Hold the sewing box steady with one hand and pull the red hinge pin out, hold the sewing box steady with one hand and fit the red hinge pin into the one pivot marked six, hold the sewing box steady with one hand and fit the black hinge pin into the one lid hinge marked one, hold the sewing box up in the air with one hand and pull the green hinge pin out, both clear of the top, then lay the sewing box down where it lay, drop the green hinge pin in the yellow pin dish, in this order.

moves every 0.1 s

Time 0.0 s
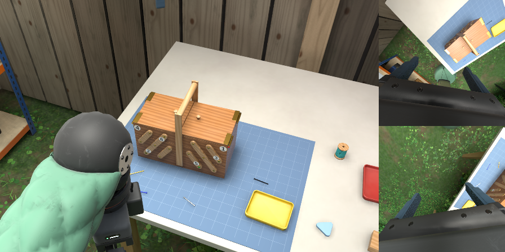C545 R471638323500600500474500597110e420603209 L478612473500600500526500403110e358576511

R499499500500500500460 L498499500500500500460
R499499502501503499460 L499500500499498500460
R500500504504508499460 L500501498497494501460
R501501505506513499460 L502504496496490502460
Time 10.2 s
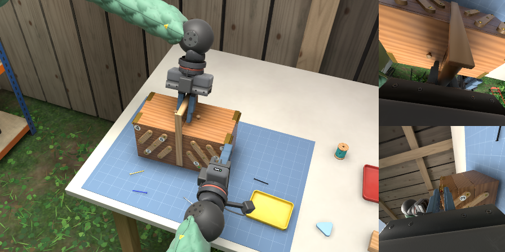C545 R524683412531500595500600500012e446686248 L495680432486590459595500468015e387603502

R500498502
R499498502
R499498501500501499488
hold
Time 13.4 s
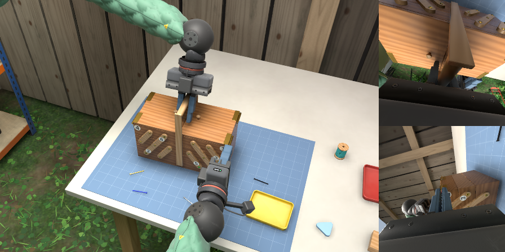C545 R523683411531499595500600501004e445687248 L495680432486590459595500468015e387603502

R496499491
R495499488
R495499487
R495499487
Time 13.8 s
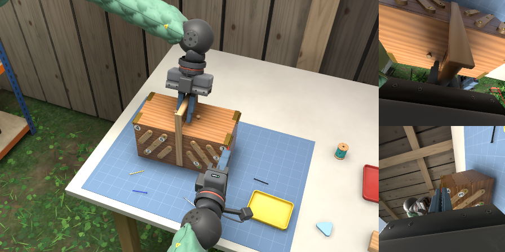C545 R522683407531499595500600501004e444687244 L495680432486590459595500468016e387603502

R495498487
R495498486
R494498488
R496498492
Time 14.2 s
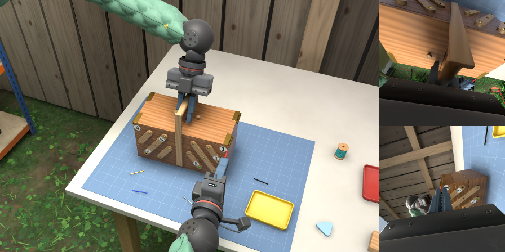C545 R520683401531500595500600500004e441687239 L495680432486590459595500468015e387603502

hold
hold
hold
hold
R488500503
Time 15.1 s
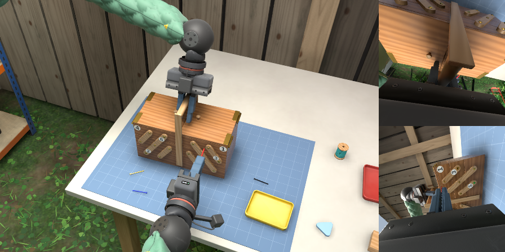C545 R503685404532499595500600501004e441680234 L495680432486590459595500468015e387603502

R449503513
R452503512
R455503512
R465502511e507489509
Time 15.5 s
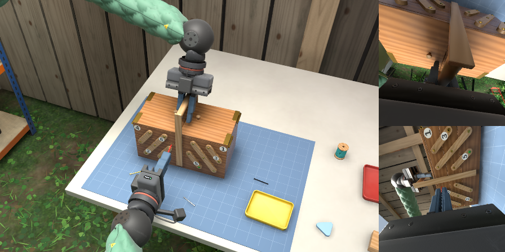C545 R485687409532499595500600501004e443671234 L495680432486590459595500468015e387603502

R477501511e507494511
R489500512e506502513
R498499511
R500499507 L499502500
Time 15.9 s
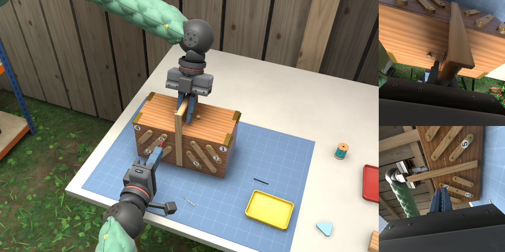C545 R480688414531500595500600500004e446668238 L495680432486590459595500468015e387603502

R499499502
hold
hold
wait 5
R499498502498501500500
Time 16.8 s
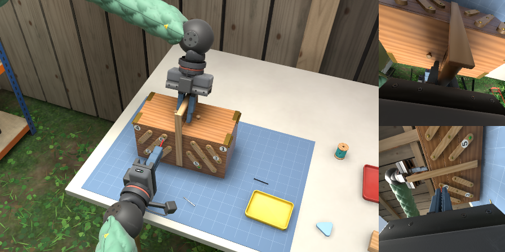C545 R480688414532500595500600500004e446668238 L495680432486590459595500468015e387603502

R499497504497502501500
R498496504497502501500
R499497503497502500500
R500498504
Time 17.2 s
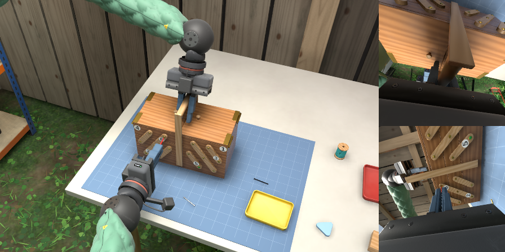C545 R480687416534504594499600496004e449659241 L495680432486590459595500468015e387603502

R500499505
R500499504
R500499504
R500498503
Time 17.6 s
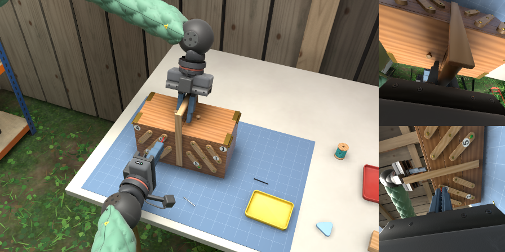C545 R480687418534504594499600496004e450658243 L495680432486590459595500468015e387603502

hold
hold
hold
R500499502
R501499504
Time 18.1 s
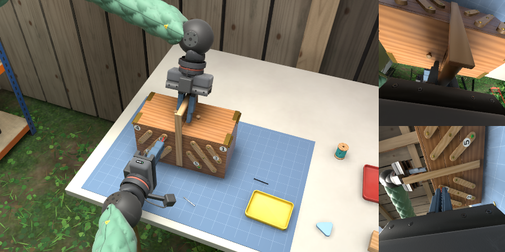C545 R480687418534504594499600496004e450658244 L495680432486590459595500468016e387603502

R501498506
R501498506
R501499507
R502499509
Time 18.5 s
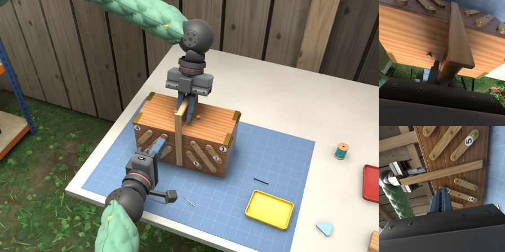C545 R481687421534504594499600496004e451658246 L495680432487590459595500468016e387603502

R502499510
R502498509500500500510
R501498507500501500508
hold
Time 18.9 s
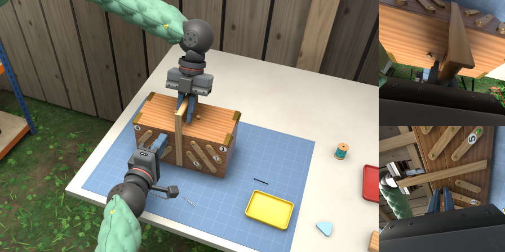C545 R482687424535504594499600496010e452658250 L495680432487590459595500468015e387603502

R500499501500500500500
R499499498
R497499493
R495498489
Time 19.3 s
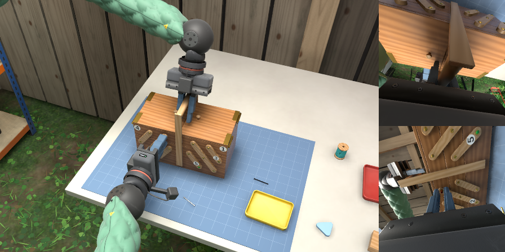C545 R482687422535504594499600496012e452659248 L495680432487590459595500468016e387603502

R496498491
R498499496
R499499499
hold
R499499500500500500488
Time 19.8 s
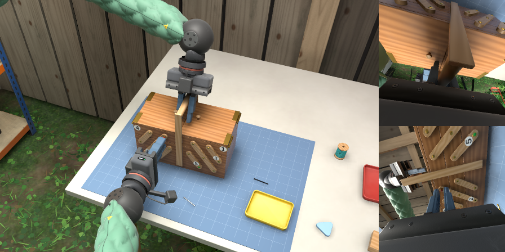C545 R481687421535504594499600496012e451659246 L495680432487590459595500468016e387603502

hold
hold
hold
hold
R499498503
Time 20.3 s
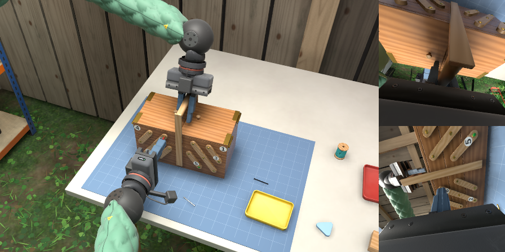C545 R481687420535504594499600496000e451659246 L495680432487590459595500468016e387603502

R500498506
R501498506
R501499506e503503508
R501499506e503503508
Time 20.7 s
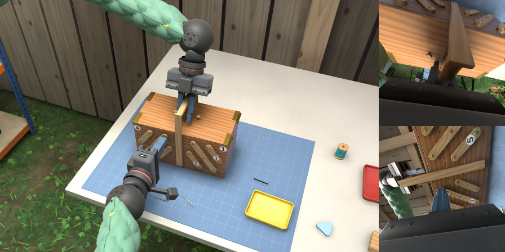C545 R482687423535504594499600496000e452658248 L495680432487590459595500468016e387603502

R501498505e503503509
R501498505e502505507 Le507506495
Re501507505
R498498497
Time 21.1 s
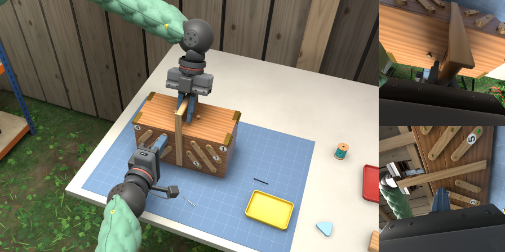C545 R482687424535504594499600496000e452658250 L495680432487590459595500468015e387602502

R497498492
R496499489
R495499490
R496498494
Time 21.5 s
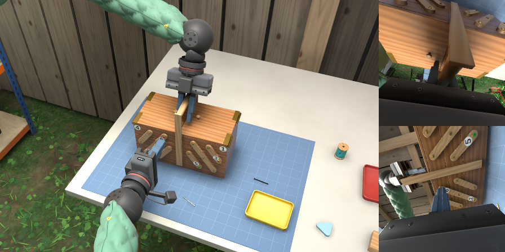C545 R481687420535504594499600496000e451658246 L495680432487590459595500468015e387602502

hold
L498502500
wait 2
R499499500
hold
R500499500
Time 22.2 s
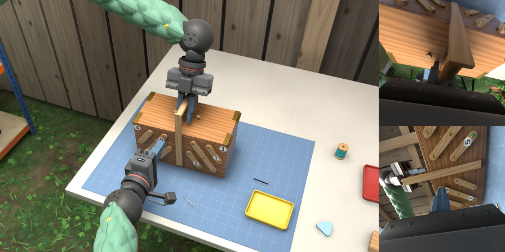C545 R481687420535504594499600496000e450659245 L495680432487590459595500468015e387602502

hold
R499499500
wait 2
R496499489498498502515
R494500478495495504500
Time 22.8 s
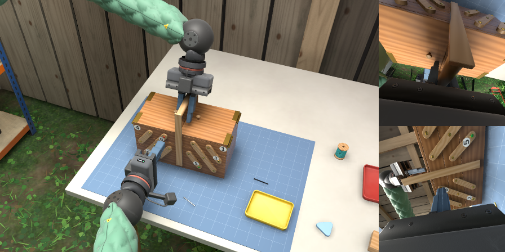C545 R480688418534506594497600495000e450658243 L495680432487590459595500468015e387602502

R495500473492493505500
R496502474490491507500 L499502499
R498502476488490509500
R501502478486489510500 L498502500
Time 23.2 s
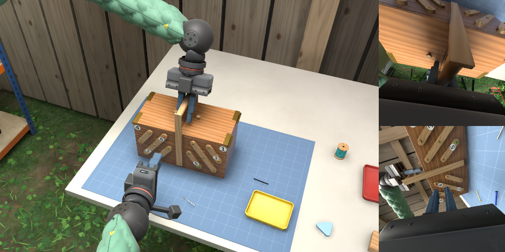C545 R479689406520522595489597480015e446642234 L495680432487590459595500468015e387602502

R505502480486490510500
R507502480486491510500
R511502481485492509500e500459513
R516502481484492509500e501461518
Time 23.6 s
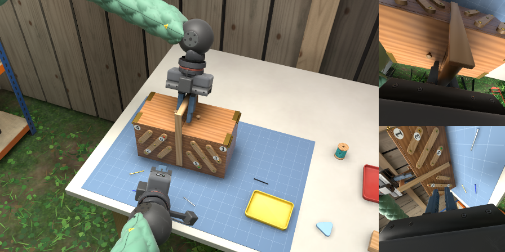C545 R483690397502543590479589459015e444621235 L495680432486590459595500468015e387602502

R519503483484493509500
R523502484483495509500
R527502486482496508500
R530503489482497507500
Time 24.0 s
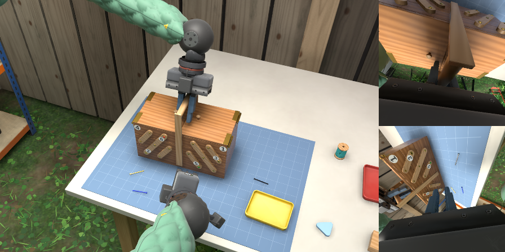C545 R493692390488563577472572436015e445604245 L495680432486590459595500468015e387602502

R534504491482499506500e512489542
R536504494482500505500e515503540
R538505498482501503500e516509543
R538506501481502502500e517513547 L498502499
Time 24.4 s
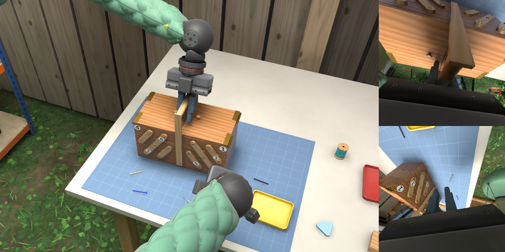C545 R510695386481580557467550420015e449601261 L495680432487590459595500468016e387602502

R537506505481503500500e517517549
R537506508481504498500e516519552
R534508511482505497500e515522554
R530508513482505495500e512521555 L498502500
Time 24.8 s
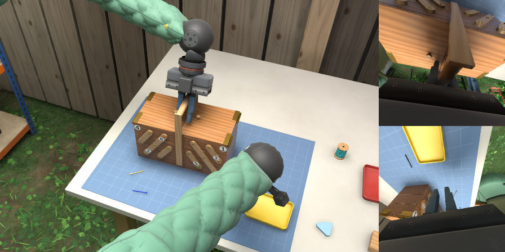C545 R524697388484592536463528411015e454605280 L495680432487590459595500468015e387602502

R526508515482505494500e509520557
R523507517483505493500e507521558
R521508518484505492500e505522558
R518509519485504492500e504527556 L499502499
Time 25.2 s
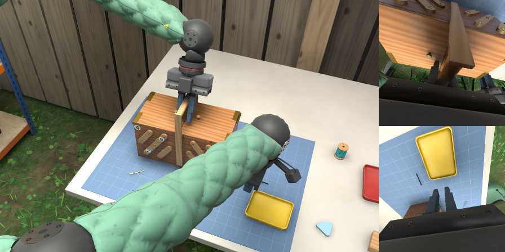C545 R537701395495599509457506410015e456610301 L495680432487590459595500468015e387602502

R513510525490503494500e503531553
R509511529e501531549
R505511527
R501508522
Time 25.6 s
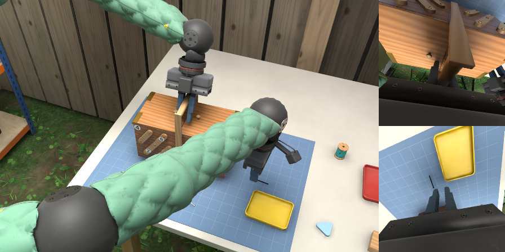C545 R542706407500600500454500411015e456617318 L495680432487590459595500468015e387602502

R499506519
R499504515
R499503508
L498502500
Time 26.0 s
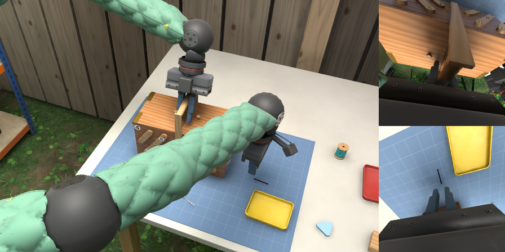C545 R542709414500600500455500411015e456621325 L495680432487590459595500468015e387602502

hold
hold
hold
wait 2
R498498498
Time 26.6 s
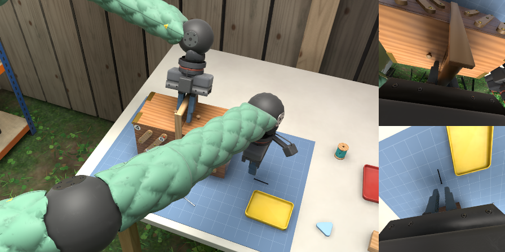C545 R543709414500600500455500411015e456621325 L495680432486590459595500468015e387602502

hold
hold
hold
R500506499
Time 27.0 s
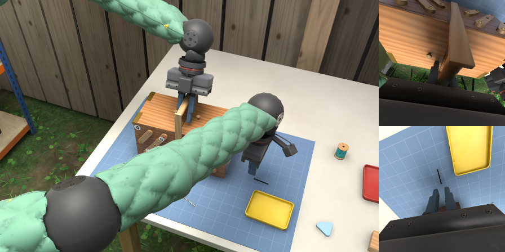C545 R542709414500600500455500411015e456621324 L495680432486590459595500468015e387602502

R500514498500499500500
R499516498
R499512498
R499510499
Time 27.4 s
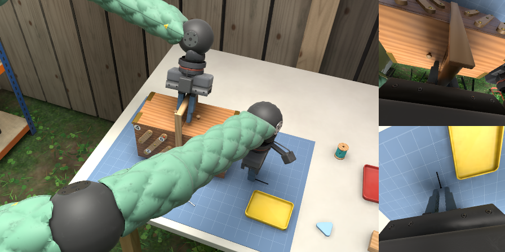C545 R543716413500600500455500410015e456625325 L495680432486590459595500468015e387602502

R499506499
R499504499
R499503499
hold
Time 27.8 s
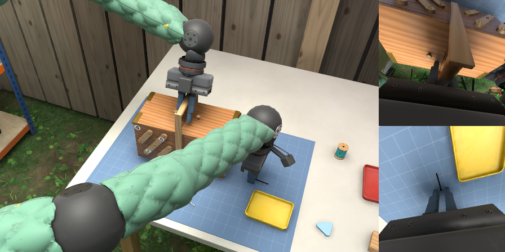C545 R543718413500600500455500410015e457627325 L495680432486590459595500468015e387602502

hold
R499499499500499500485
hold
hold
hold
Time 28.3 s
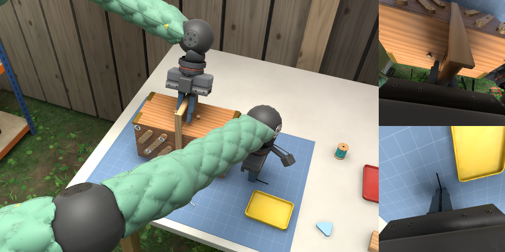C545 R543718413500600500456500410004e457627325 L495680432486590459595500468016e387602502

hold
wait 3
R501489493500497500500
R503480488500493500500
R503475486501489499500
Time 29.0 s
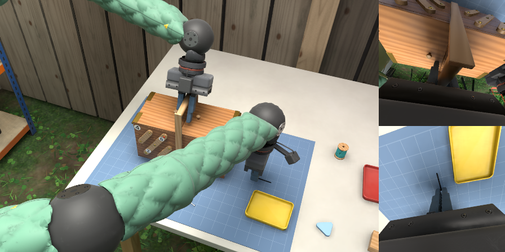C545 R544713410500600500463500407004e457624323 L495680432486590459595500468015e387602502

R500477487500485500500 L499502499
R499477487500483500500
R498478486500482500500
R496480486500482500500 L498502500
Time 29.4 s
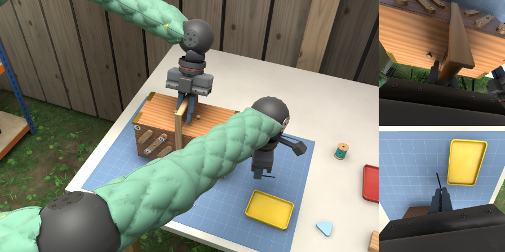C545 R544705406500600500485500401004e457619316 L495680432486590459595500468015e387602502

R494481486501481500500
R492482486501481500500
R491483487500482500500
R491484489500482500500
